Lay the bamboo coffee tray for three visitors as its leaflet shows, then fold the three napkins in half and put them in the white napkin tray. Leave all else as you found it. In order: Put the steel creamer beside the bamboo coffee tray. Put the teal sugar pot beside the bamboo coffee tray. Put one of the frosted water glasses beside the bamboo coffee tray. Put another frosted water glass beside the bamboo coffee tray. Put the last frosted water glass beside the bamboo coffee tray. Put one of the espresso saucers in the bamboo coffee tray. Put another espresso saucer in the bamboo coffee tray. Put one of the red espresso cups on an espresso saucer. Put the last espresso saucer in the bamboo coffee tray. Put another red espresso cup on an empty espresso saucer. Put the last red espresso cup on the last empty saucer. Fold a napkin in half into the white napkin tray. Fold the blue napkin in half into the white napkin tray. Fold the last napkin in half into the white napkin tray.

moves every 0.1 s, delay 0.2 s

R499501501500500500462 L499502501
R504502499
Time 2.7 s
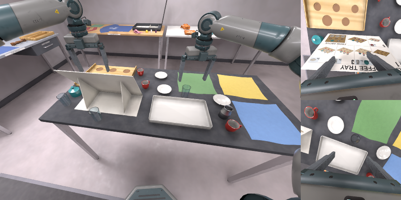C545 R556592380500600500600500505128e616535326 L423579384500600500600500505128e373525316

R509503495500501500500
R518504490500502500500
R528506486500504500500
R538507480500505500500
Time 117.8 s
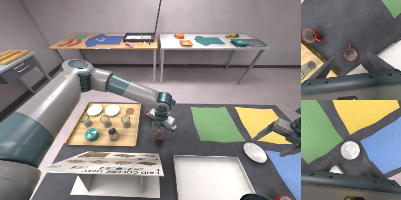C546 R647646305500600500575500433100e662551223 L511653329500600500583500444128e429559336

L499519498
L499523498500500500494
L498526499
L498526499501500500494e510516499
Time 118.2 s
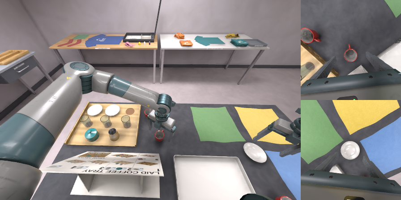C546 R647646305500600500574500433100e662551223 L511657328500600500583500444116e429561336

L498522499
L499517498501500499494
hold
L499506498500500500494
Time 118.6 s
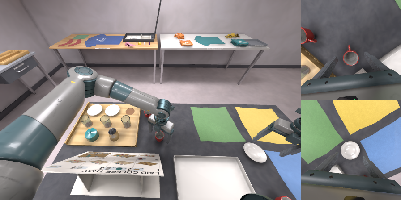C546 R647646305500600500575500433100e662551223 L511664328500600500583500444104e431565335

hold
L499501499500500500494
hold
L499500499500500500494
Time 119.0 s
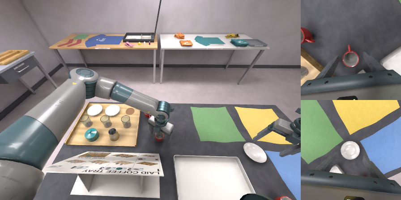C546 R647646305500600500575500433100e662551223 L511666328500600500583500444092e431567335

hold
L499500499500500500495
hold
L499500499500500500495
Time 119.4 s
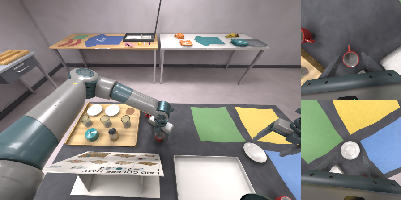C546 R647646305500600500575500433100e662551223 L511666328500600500583500444081e431567335

hold
L499500498500500500495
hold
L499500498500500500495
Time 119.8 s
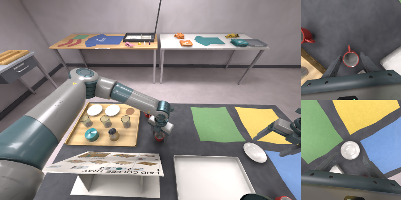C546 R647646305500600500575500433100e662551223 L511666329500600500583500444071e431567335

hold
L499500499500500500495
hold
L499500499501500499495
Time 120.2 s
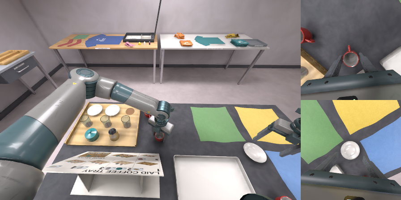C546 R647646305500600500575500433100e662551223 L511666328500600500583500444061e431567335

hold
L499500499500500500495
L499500499500500500500
hold
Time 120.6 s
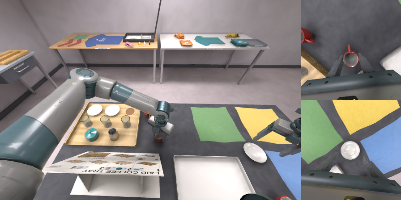C546 R647646305500600500575500433100e662551223 L511666328500600500583500444056e431567335

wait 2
L499493498500499500500
L499485498500498500500
L499473499500497500500
L498464499500496500500
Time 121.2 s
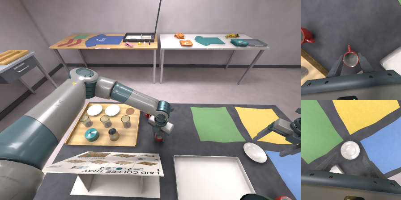C546 R647646305500600500575500433100e662551223 L511665328500600500583500444056e431567335

L498452499500495500500
L496444500500493500500
L491442505500491500500
L483446511500488500500
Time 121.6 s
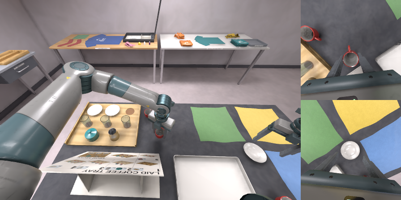C546 R647646305500600500575500433100e662551223 L511654328500600500585500448056e429560335

L476458517500484500500
L470471522500480500500
L465483526500478500500
L461491530500477500500
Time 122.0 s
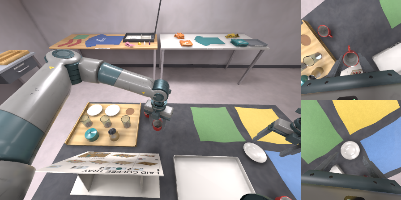C546 R646646305500600500574500433100e662551223 L506638332500600500592500460056e423549335

L458496533500476500500
L456498534500476500500e474500494
L455500535500476501500e474499493
L455500535501476501500
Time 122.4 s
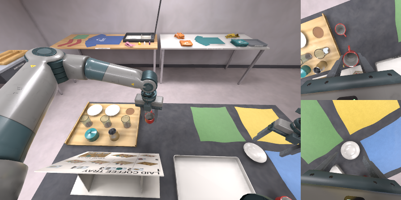C546 R647646305500600500575500433100e662551223 L495635342501600500599499484056e412547333

L455500534501476501500
L455499534501476500500
L454500533500476500500
L453501532500476500500
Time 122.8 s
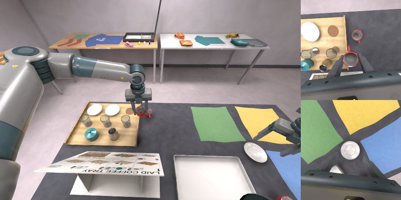C546 R647645305500600500575500433100e662551223 L482634353500600500600500510056e401545330

L453501529500476500500
L453501527501476500500
L452501525501476500500
L450502524501476500500e485503493
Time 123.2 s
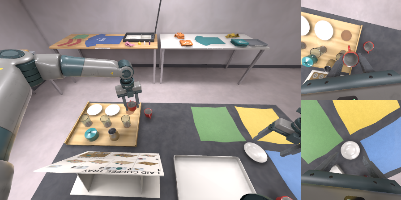C546 R647645305500600500575500433100e662551223 L468634363500600499594500535056e392546326

L449502522500476500500e486503493
L448503521500476500500e487502493
L446503518500476501500
L445503516501476501500
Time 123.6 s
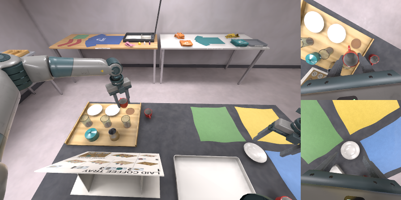C546 R647646305500600500574500433100e662551223 L453635371500600500581500558056e384547322

L445503514501476500500
L444504512501476500500
L443505510500477500500
L443505509500477500500
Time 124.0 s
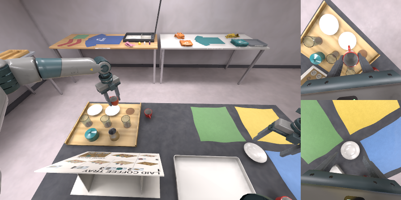C546 R647646305500600500575500433100e662551223 L436636376500600500564500577056e376547317

L442505508500476500500
L442505508500476500500
L442505507500476500500e492505494
L443505507500476501500e495504496
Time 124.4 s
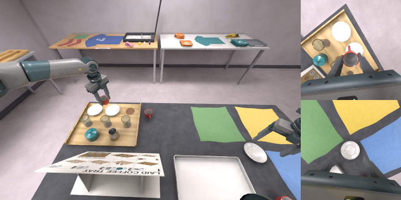C546 R647645305500600500574500433100e662551223 L419638380500600500542500591056e368549312

L444505507501477501500e496503497
L449506507501479501500
L457508505501483500500
L468512503500487500500
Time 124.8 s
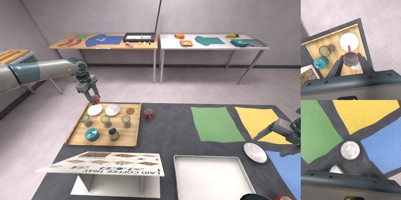C546 R647646305500600500575500433100e663551223 L402640383500600500518500598056e363550307

L480515501500492500500
L490515500
L496511499
hold
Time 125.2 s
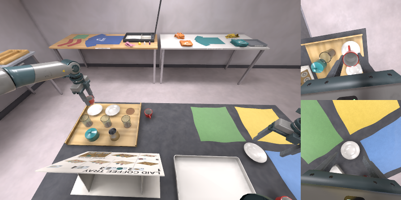C546 R647645305500600500575500433100e663551223 L392643384500600500504500600056e361552305

L499503499
hold
hold
hold
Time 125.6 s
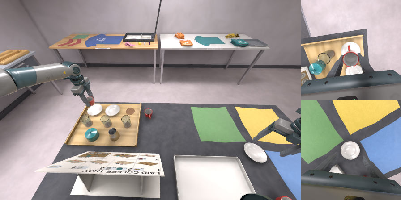C546 R647646305500600500575500433100e662551223 L392645384500600500503500600056e361554305

R498506499500500500528
R498513499
R498521500
R498525500
R498527501
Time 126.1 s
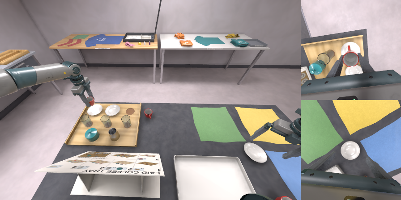C546 R647647305500600500575500433128e663551224 L392645384500600500503500600056e361554305

R498528500 L499500498
R498528500
R498528499
R498528499
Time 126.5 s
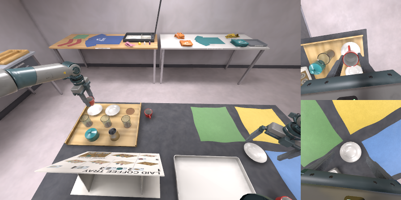C546 R647655306500600500574500433128e663552227 L392645384500600500503500600056e361554305

R499527499
R499525499
R499520499
R499513499
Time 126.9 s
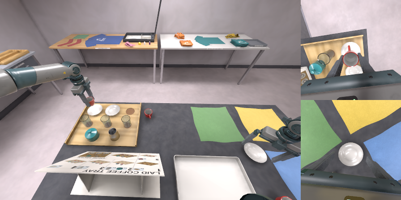C546 R647664306500600500574500433128e663553232 L392645384500600500503500600056e361554305

hold
hold
hold
R499500498
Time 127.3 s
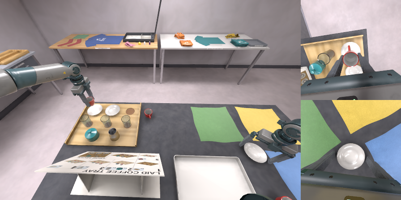C546 R647669306500600500575500433128e663554234 L392645384500600500503500600056e361554305

hold
R499500498500500500494
hold
R499499499500500500494
hold
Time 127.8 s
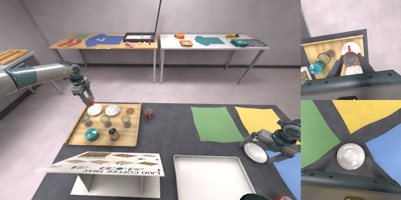C546 R647670306500600500575500433122e663554234 L392645384500600500503500600056e361554305

R499499499500500500494
hold
R498500499500500500494
hold
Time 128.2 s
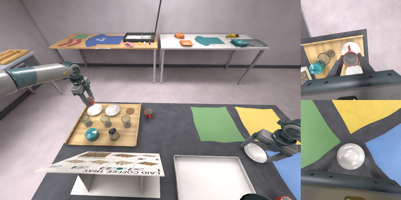C546 R647669306500600500574500433111e663554234 L392645384500600500503500600056e361554305

hold
R499500498
R499500498500500500494
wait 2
R499493498
R499485499
R499473499
R498463500
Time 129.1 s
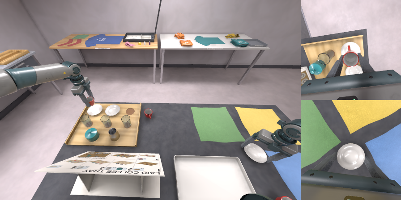C546 R647669306500600500574500433108e663554234 L392645384500600500503500600056e361554305

R496453500
R492446502e501499492
R480447510
R466454518500501500500
